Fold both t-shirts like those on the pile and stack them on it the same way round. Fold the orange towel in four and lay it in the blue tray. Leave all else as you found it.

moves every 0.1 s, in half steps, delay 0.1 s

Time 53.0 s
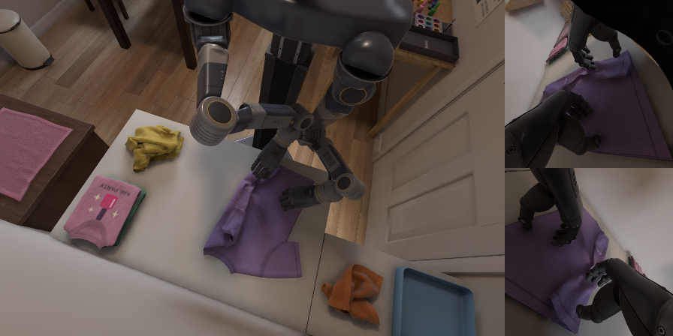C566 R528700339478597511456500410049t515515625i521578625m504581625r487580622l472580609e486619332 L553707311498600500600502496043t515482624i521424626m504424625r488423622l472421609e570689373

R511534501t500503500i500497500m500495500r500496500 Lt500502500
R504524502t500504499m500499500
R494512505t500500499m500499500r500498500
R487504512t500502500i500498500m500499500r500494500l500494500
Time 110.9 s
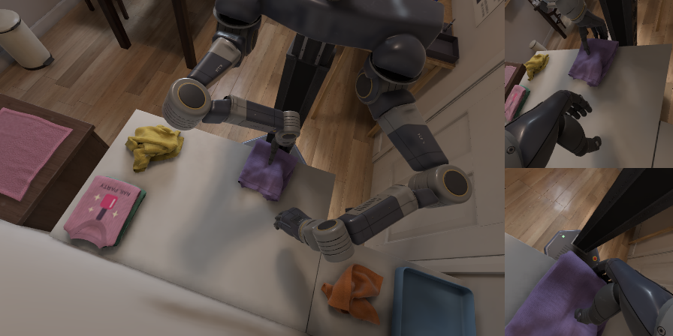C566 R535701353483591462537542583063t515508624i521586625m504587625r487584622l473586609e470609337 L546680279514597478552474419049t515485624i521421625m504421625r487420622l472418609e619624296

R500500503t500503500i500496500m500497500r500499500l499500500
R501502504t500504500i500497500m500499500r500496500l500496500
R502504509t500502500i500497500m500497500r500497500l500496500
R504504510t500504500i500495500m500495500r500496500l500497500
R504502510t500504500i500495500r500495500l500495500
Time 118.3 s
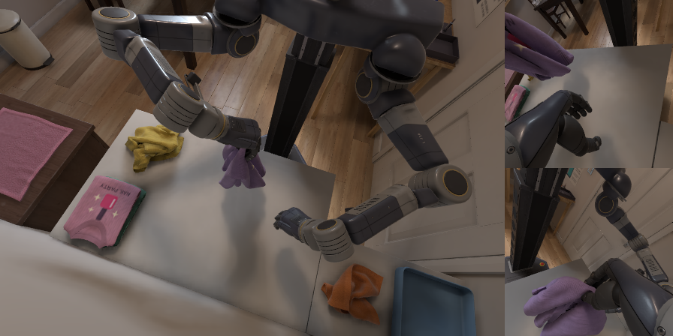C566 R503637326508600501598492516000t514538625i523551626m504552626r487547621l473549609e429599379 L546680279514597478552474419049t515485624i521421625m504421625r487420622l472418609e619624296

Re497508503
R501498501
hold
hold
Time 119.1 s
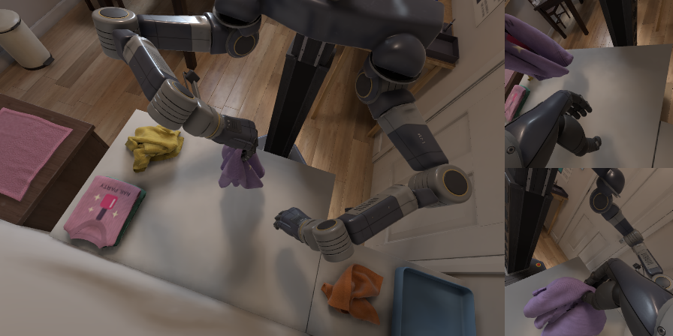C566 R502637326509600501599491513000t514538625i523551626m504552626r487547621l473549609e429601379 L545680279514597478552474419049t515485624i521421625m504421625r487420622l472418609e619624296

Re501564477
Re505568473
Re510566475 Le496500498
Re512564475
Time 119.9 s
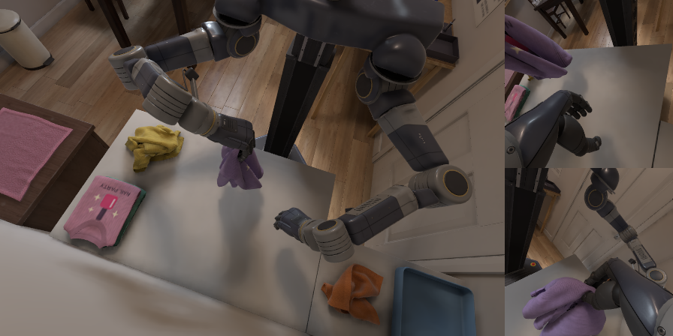C566 R500637326510599499599490500000t514539625i523551626m504552626r487547621l473549609e428623378 L546680279514597478552474419049t515485624i521421625m504421625r487420622l472418609e619624296

R477498502497530494500
R479498500497530494500
R477498502497530494500e489508545
R477500502497530497500e488506549
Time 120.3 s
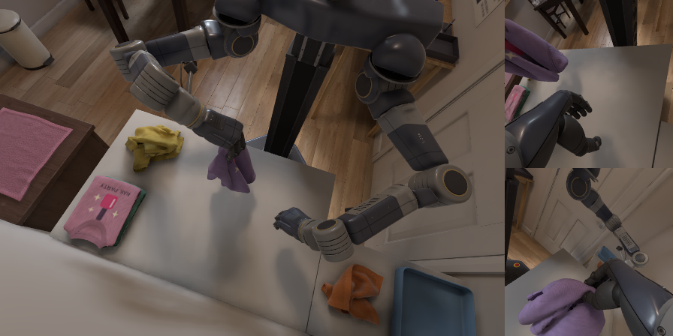C566 R495636326514599495596485477000t514539625i523551626m504552626r487547621l473549609e425625388 L545680279514597478552474419049t515485624i521421625m504421625r487420622l472418609e619624296

R477500502497532497500e492508545
R477498502497532494500e494508546
R477498502497530494500
R477500502499530496500
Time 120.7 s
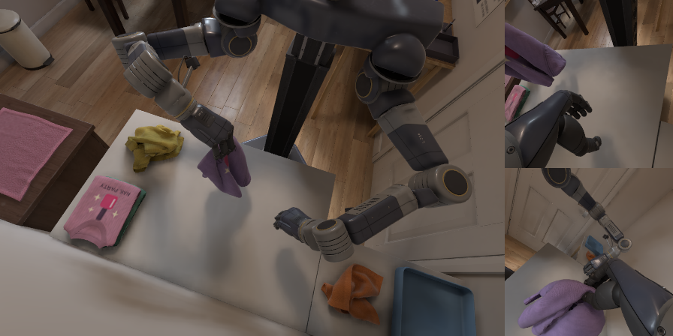C566 R489637325516598490588481456000t514539625i523551626m504552626r487547621l473549609e424627399 L545680279514597478552474419049t515485624i521421625m504421625r487420622l472418609e619624296

R477498502497530494500
R479498503497530494500
R480500502497530497500
R479500500497530497500
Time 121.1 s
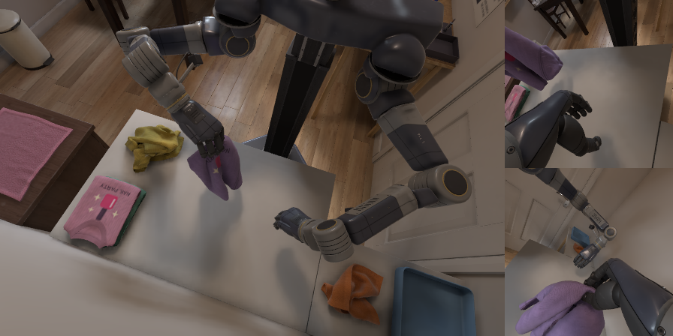C566 R484637325516597484574477437000t514539625i523551626m504552626r487547621l473549609e424629408 L545680279514597478552474419049t515485624i521421625m504421625r487420622l472418609e619624296

R479498500497530494500e503500538
R480498502497530494500e504496537
R482498501497530497500e503496536
R482500501494532500500e504498534
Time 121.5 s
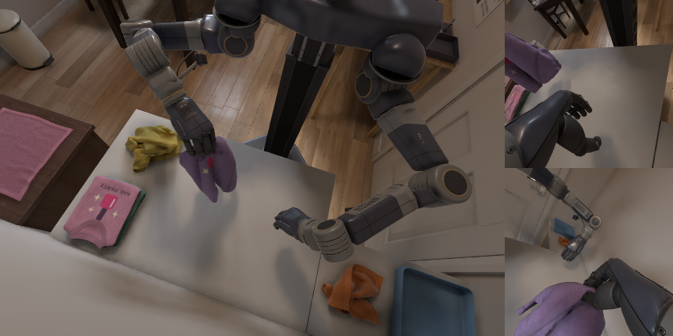C566 R480636325516596479557474422000t514539625i523551626m504552626r487547621l473549609e424629416 L545680279514597478552474419049t515485624i521421625m504421625r487420622l472418609e619624296

R482500501494532500500e504496534
R482498501494530500500e504496529
R482498501494530500500e504492529
R483500499493530498500e506490524
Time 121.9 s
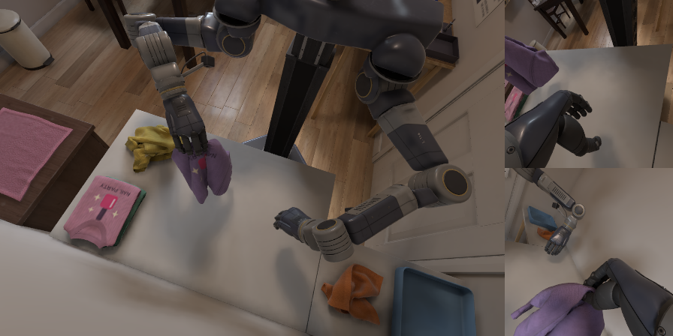C566 R475636324510595472537470412000t514539625i523551626m504552626r487547621l473549609e426628423 L545680279514597478552474419049t515485624i521421625m504421625r487420622l472418609e619624296

R483498499493530498500
R483498499494530500500
R483500499494530500500
R483500499494532500500
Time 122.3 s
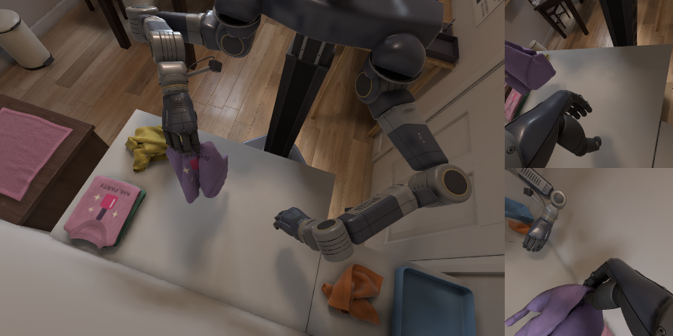C566 R470637323504594466516465408000t514539625i523551626m504552626r487547621l473549609e426626428 L545680279514597478552474419049t515485624i521421625m504421625r487420622l472418609e619624296

R483500499494532500500
R485498498494530500500
R485498498494530500500e495488488
R485500498494530500500e494490484
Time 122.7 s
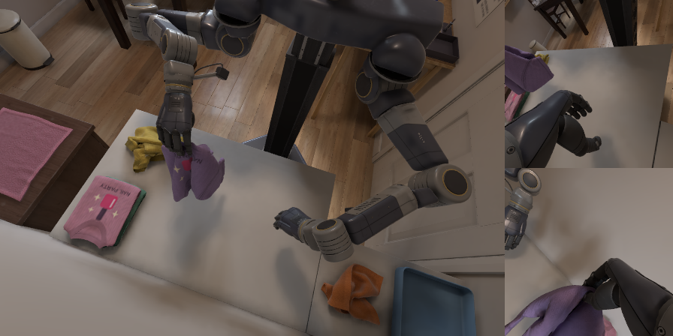C566 R466637322496592462494461408000t514539625i523551626m504552626r487547621l473549609e426624427 L545680279514597478552474419049t515485624i521421625m504421625r487420622l472418609e619624296

R485500498494530500500m500495498e493494477
R486498499494530500500e493492469
R490498498496522498500
R497498500497510500500
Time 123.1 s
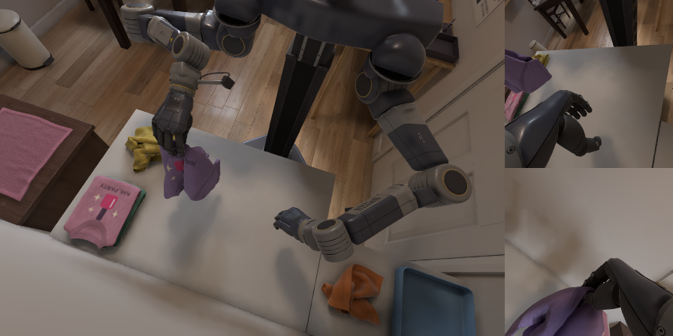C566 R463637321489591460476458413000t513539625i523551626m504552626r487547621l473549609e425623422 L545680279514597478552474419049t515485624i521421625m504421625r487420622l472418609e619624296

hold
hold
hold
hold
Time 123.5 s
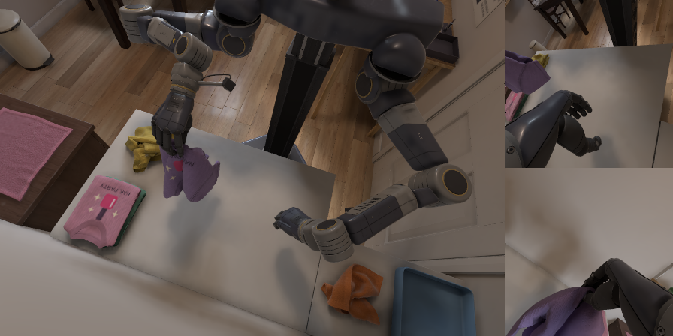C566 R463637321488590459475457413000t513539625i523551626m504552626r487547621l473549609e425623422 L545680279514597478552474419049t515485624i521421625m504421625r487420622l472418609e619624296

hold
hold
hold
hold
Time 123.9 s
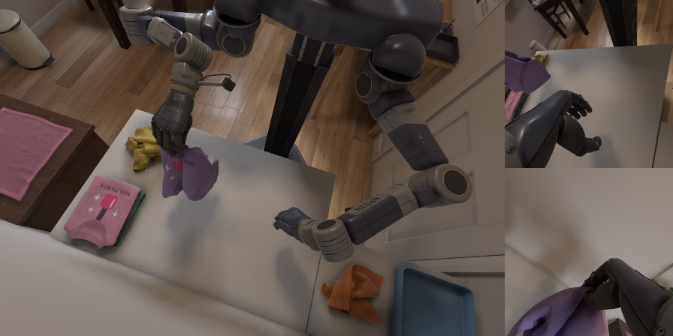C566 R462637321488591459475458413000t513539625i523551626m504552626r487547621l473549609e425623422 L545680279514597478552474419049t515485624i521421625m504421625r487420622l472418609e619624296

hold
hold
hold
hold
hold
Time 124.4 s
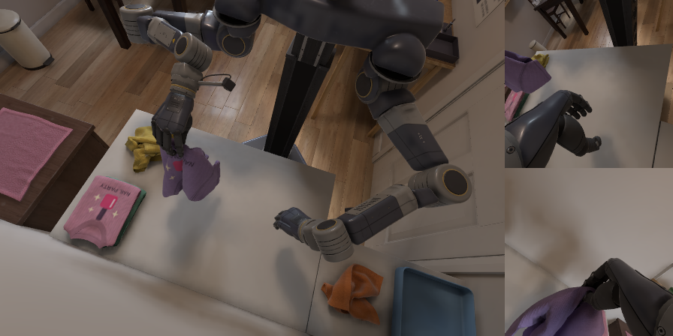C566 R462637321488591459475458413000t513539625i523551626m504552626r487547621l473549609e425623422 L545680279514597478552474419049t515485624i521421625m504421625r487420622l472418609e619624296

hold
hold
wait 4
R506498503501500499500
R525500510506500497500
